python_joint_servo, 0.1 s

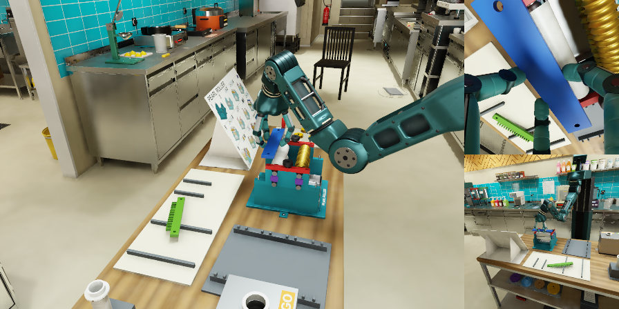R joints -4 41 97 -24 -104 -155, 586 -9 180, -1 0 -100, -82 57 1, 43, tips 0 -28 151, 30 17 152, -24 14 151. Torso joints 680. Base. Camera 69 715 603, 60 -65 -47, -74 -67 -3
arm.servo_j([-0.069, 0.716, 1.694, -0.426, -1.818, -2.704])
arm.gripper.move(0.043)
arm.move_thumb(0.000, -0.028, 0.151)
arm.move_index(0.030, 0.017, 0.152)
arm.move_middle(-0.024, 0.014, 0.151)
torso.move(0.680)
base.move(0.000, 0.000, 0.000)

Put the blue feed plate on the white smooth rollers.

arm.servo_j([-0.078, 0.733, 1.656, -0.446, -1.826, -2.715])
arm.gripper.move(0.029)
arm.move_thumb(0.000, -0.023, 0.150)
arm.move_index(0.016, 0.009, 0.147)
arm.move_middle(-0.016, 0.009, 0.148)
